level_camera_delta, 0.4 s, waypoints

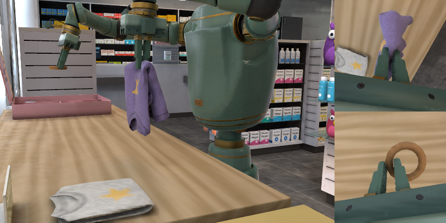R -407 22 1280, -29 94 -17, -49 1 87, 15. L -66 11 878, -5 100 -2, 91 6 42, 8. Base. Camera 267, 0 15 99, 100 -1 0

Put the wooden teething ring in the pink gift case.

R500500501500500500485 L500500501500500500499 B500467499
